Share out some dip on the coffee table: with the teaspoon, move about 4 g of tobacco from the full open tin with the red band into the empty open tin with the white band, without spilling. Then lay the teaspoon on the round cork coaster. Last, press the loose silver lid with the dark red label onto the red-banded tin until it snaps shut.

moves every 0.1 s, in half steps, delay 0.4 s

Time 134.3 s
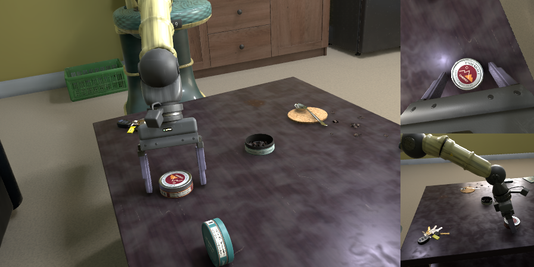C526 R477602404504594466401500489095e468518497

R496440543
R495438550
R495442550
R495452544
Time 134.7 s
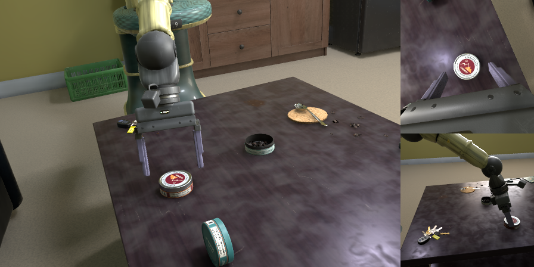C526 R477595407504594465401500489095e469503497

R496466532
R497478519
R499488509
hold
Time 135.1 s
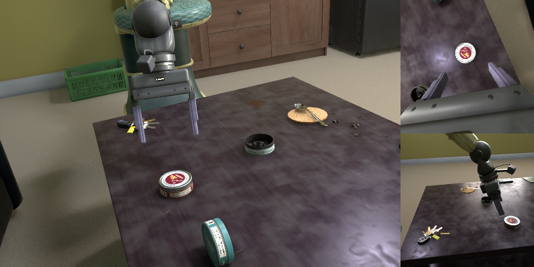C526 R476581419504594465401500489095e470482502

hold
hold
hold
hold
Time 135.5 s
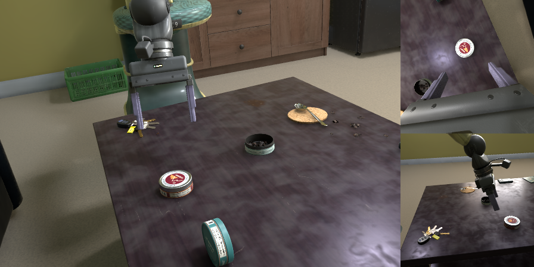C526 R475577422504594466401500489095e470474505

hold
hold
hold
hold
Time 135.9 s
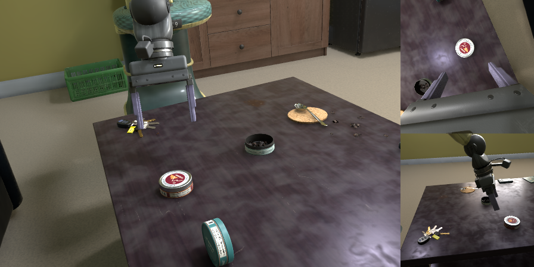C526 R475577422504594466401500489095e470474505

hold
hold
hold
hold
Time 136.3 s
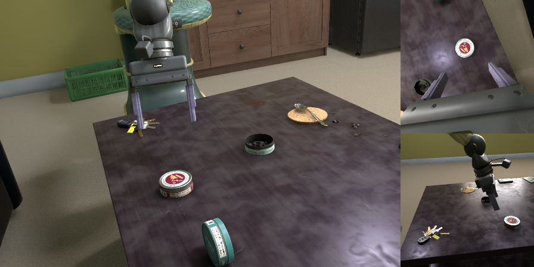C526 R475577422504594466401500489095e470474505

hold
hold
hold
hold
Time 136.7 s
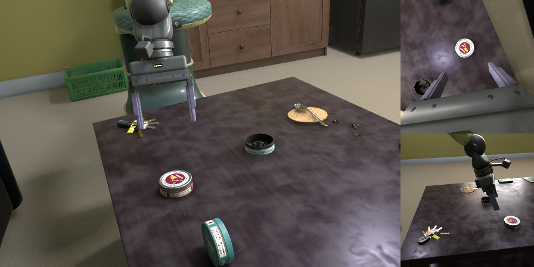C526 R475577422504594466401500489095e470474505

hold
hold
hold
hold
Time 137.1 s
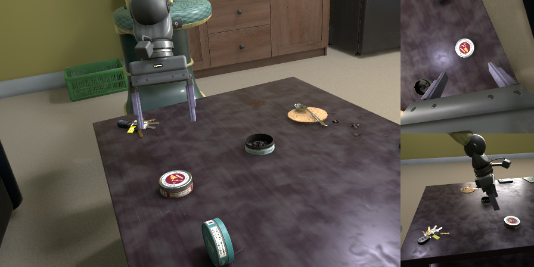C526 R475577422504594466401500489095e470474505

hold
hold
hold
hold
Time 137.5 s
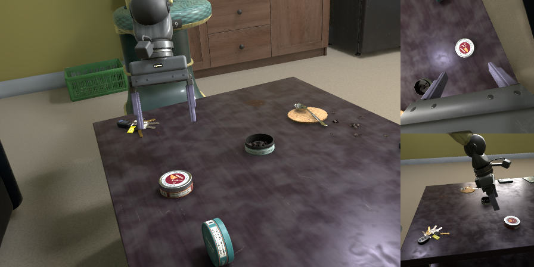C526 R475577422504594466401500489095e470474505

done
